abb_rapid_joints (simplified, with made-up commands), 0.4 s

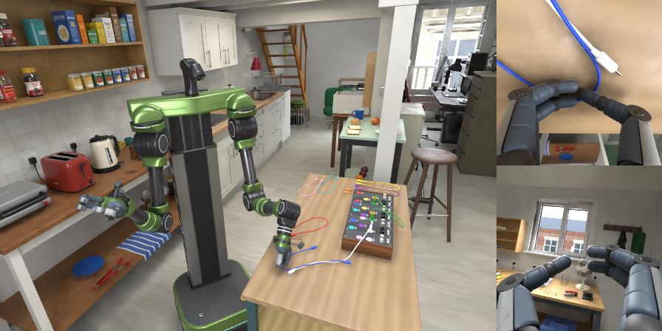R joints 38 3 140 55 -51 29, 501 -467 450, 69 -52 51, -68 -70 22, 21, tips 0 -19 129, 12 18 131, -12 18 131. L joints 1 9 106 31 -86 136, 542 166 1, 3 -3 -100, 65 -76 4, 4, tips 0 11 129, 12 -10 131, -12 -10 130. Torso joints 528. Base. Camera 1390 -337 877, -84 37 -39, 42 91 -5
T_ROB_R: MoveAbsJ [37.8,2.8,139.9,55.1,-50.8,28.7], v10, fine, tool0;
T_ROB_R: g_MoveTo 20.8;
T_ROB_R: Set_thumb [0.0,-19.5,129.3];
T_ROB_R: Set_index [11.5,18.4,130.7];
T_ROB_R: Set_middle [-11.5,18.4,130.6];
T_ROB_L: MoveAbsJ [0.8,8.8,105.8,31.2,-85.7,135.9], v10, fine, tool0;
T_ROB_L: g_MoveTo 3.8;
T_ROB_L: Set_thumb [0.0,10.9,129.3];
T_ROB_L: Set_index [11.5,-10.3,130.5];
T_ROB_L: Set_middle [-11.5,-9.8,130.0];
Set_torso [528.5];
Set_base [0.0,0.0,0.0];

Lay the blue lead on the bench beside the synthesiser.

T_ROB_R: g_MoveTo 20.9;
T_ROB_R: Set_thumb [0.0,-20.3,129.4];
T_ROB_R: Set_index [11.5,18.1,130.9];
T_ROB_R: Set_middle [-11.5,18.1,130.9];
T_ROB_L: MoveAbsJ [-2.6,12.8,100.3,29.7,-82.7,137.7], v100, fine, tool0;
T_ROB_L: g_MoveTo 4.2;
T_ROB_L: Set_thumb [0.0,10.9,129.4];
T_ROB_L: Set_index [11.5,-10.3,130.7];
T_ROB_L: Set_middle [-11.5,-10.4,130.3];
Set_base [0.1,0.0,0.0];
